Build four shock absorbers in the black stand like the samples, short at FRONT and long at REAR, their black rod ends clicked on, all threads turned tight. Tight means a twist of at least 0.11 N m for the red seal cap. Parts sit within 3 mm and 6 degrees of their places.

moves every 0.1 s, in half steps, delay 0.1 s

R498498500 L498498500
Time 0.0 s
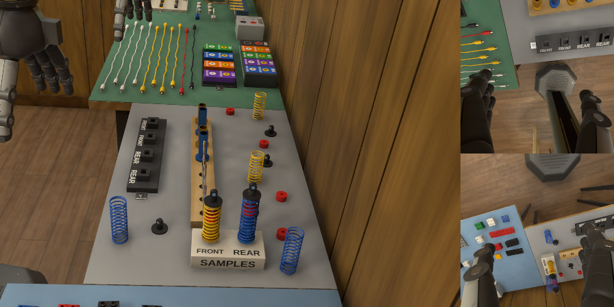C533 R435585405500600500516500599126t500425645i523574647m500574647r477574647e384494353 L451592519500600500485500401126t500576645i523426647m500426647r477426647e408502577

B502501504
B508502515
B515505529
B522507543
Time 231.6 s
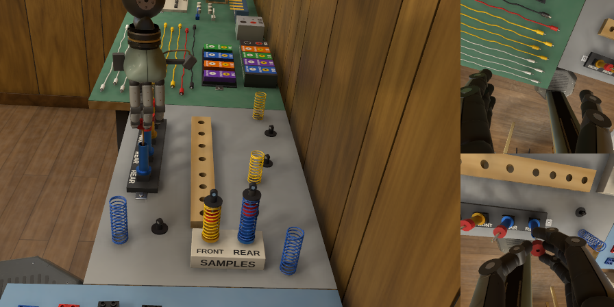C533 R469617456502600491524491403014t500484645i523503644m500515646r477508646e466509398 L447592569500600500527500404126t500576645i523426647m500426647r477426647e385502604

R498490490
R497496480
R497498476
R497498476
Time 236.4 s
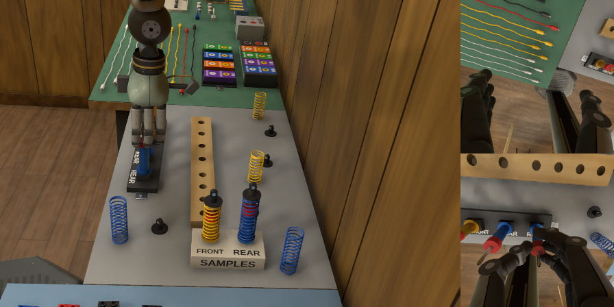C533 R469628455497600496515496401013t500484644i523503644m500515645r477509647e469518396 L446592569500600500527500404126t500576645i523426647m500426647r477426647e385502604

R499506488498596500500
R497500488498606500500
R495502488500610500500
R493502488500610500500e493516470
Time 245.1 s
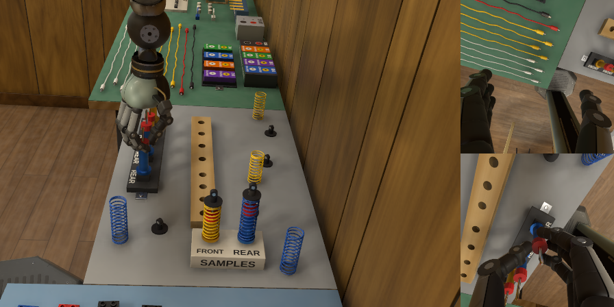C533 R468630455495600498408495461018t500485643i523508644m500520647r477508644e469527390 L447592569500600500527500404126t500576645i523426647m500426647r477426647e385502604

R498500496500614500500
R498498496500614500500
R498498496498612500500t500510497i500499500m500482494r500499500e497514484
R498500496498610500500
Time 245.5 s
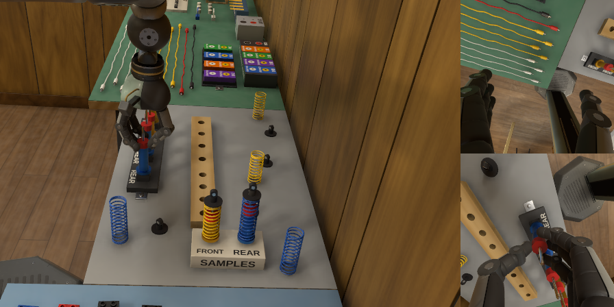C533 R468630454495600502410495543018t500484643i523508644m500520647r477508644e468530386 L447592568500600500527500404126t500576645i523426647m500426647r477426647e385502604

R496500496498612500500e497510488
R496498498500612500500t500512496
R496498498500612498500
R494500498500612500500e498506496
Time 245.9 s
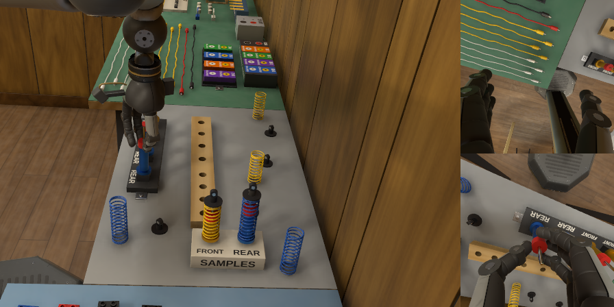C533 R468630454498600504463495593018t500484644i523508644m500520647r477507644e468532383 L447592569500600500527500404126t500576645i523426647m500426647r477426647e385502604

R494500500500612500500
R496498500498614500500i500499500m500481494r500499500
R496500500498612502500
R496500502500610502500e505490514
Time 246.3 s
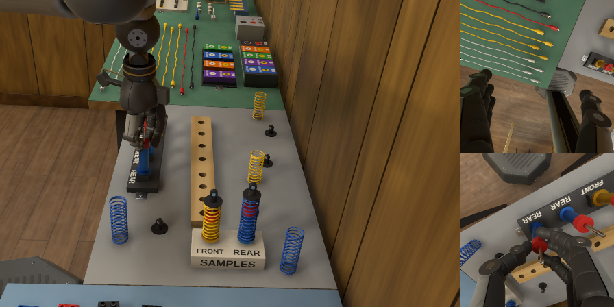C533 R467630454502600504553496585018t500485644i523507644m500520647r477507644e468534383 L447592569500600500527500404126t500576645i523426647m500426647r477426647e384502604

R496500500500594500500e505480516
R496500500500570500500t500509497m500484495r500501501
R498500500500538500500i500501501m500485495
Rt500508498
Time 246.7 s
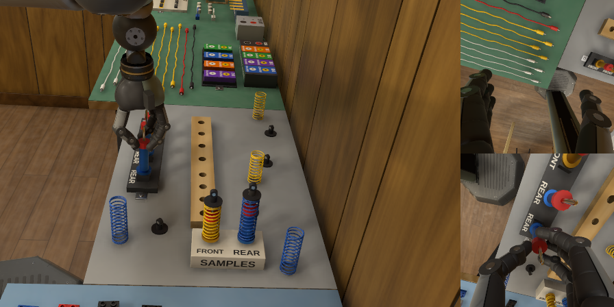C533 R467630455504600502588496547018t500484644i523507644m500520648r477507644e469532385 L447592569500600500527500404126t500576645i523426647m500426647r477426647e385502604

Rt500507498i500502501r500501500
Rt500506498m500486495r500502500
Rt500504499m500490497
Rt500502499m500497499r500500501
R498502500t500501500i500499500m500501500r500499500
Rt500500499i500500499r500499500
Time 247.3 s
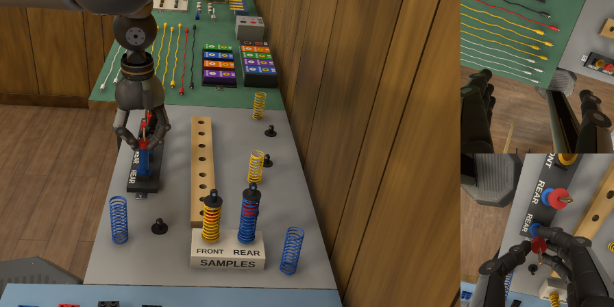C533 R467630455504600502588496546020t500483645i523509645m500521648r477509645e469532386 L447592569500600500527500404126t500576645i523426647m500426647r477426647e385502604

R498500498t500499500i500501500m500501500r500501500
R498498498500494500500i500502500m500501500
R498498498500480500500t500497500i500504501m500503500r500504500e498490502
R500498498500444500500t500492500i500510501m500506500r500510501
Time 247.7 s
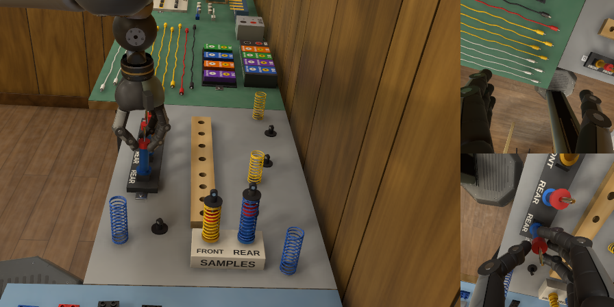C533 R467630455503600502585496552023t500482645i523510645m500523648r477510645e469531386 L447592568500600500527500404126t500576645i523426647m500426647r477426647e385502604

R500498496500408500500t500492500i500512501m500505499r500513501
R500498496502390500500t500494500i500511501m500502499
R500498496502386500500i500507501m500499499r500507501e496492494
R502498498502386498500i500504501m500497500
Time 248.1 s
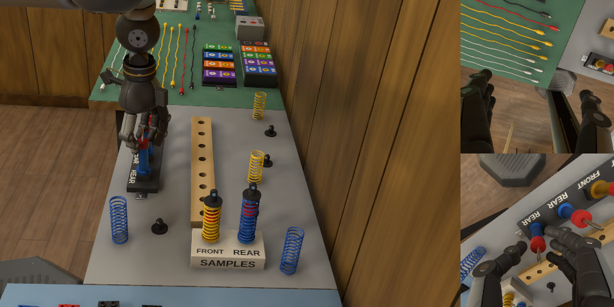C533 R467630454501600504527496596034t500475645i523522646m500527647r477522646e467530384 L447592568500600500527500404126t500576645i523426647m500426647r477426647e384502604

R502498498500386498500
R500500500500386500500m500498500e502490508
R500498500500388500500r500501500
R500498500500388500500e505488514
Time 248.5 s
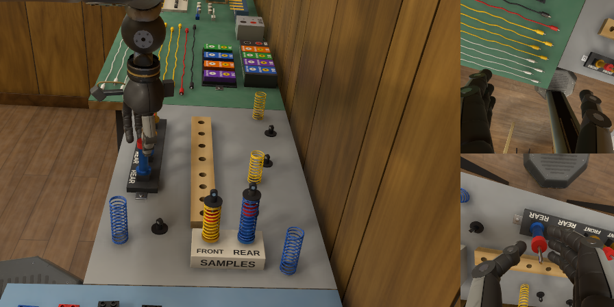C533 R468630454497600504446496584032t500474645i523523646m500524647r477523646e468528385 L447592569500600500527500404126t500576645i523426647m500426647r477426647e385502604

R500498500502386500500
R500500500502386500500e505486520
R500500500500386498500
R500498502500388498500e505482526
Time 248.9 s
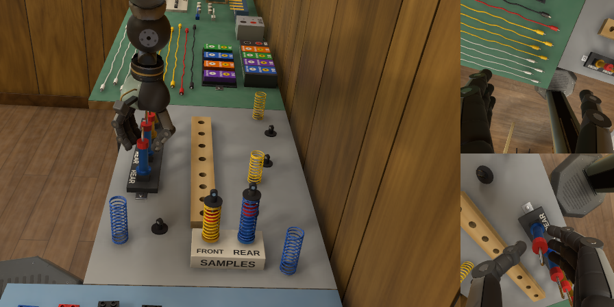C533 R468630454496600500401496514032t500474645i523523646m500524647r477524646e468525389 L447592568500600500527500404126t500576645i523426647m500426647r477426647e385502604

R498498502500388500500
R498498502502386500500e503482524
R498498500502386500500
R496498500502388500500
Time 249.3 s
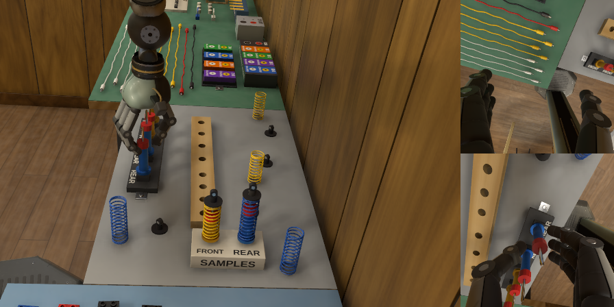C533 R468630455496600497424495435032t500474645i523523646m500524647r477524646e469521393 L447592569500600500527500404126t500576645i523426647m500426647r477426647e385502604

R496500500500388498500e501484520
R496500500500386498500
R496498500500386500500
R496496500502386500500
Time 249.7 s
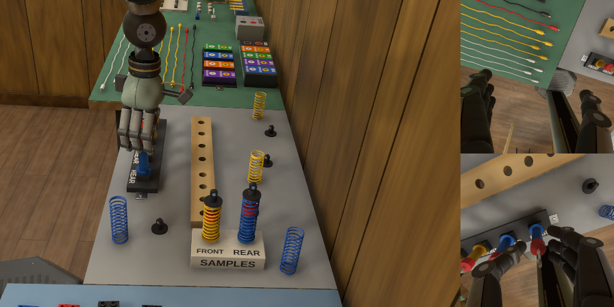C533 R468630455500600495498495400032t500474645i523523646m500524647r477524646e469518397 L447592569500600500527500404126t500576645i523426647m500426647r477426647e384502604

R496498498502390500500e502508492
R496500496500408500500
R496500496500430500500
R498498498500462500500
